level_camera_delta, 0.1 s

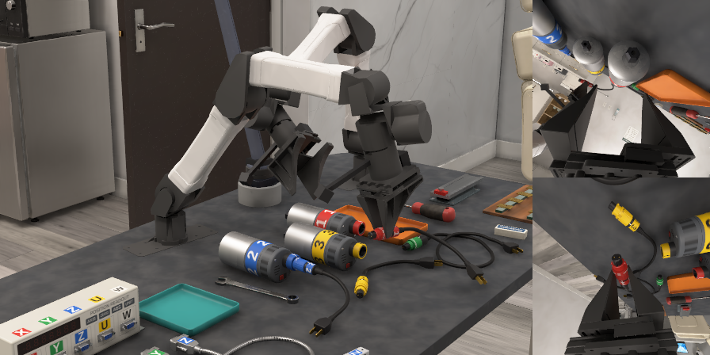R 201 551 1456, 29 95 6, -61 14 78, 20. L 72 577 1750, 48 55 -69, 61 36 71, 75. Camera 661, 0 30 95, 100 1 0

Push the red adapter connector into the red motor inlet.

R503505529500525506490 L500500500
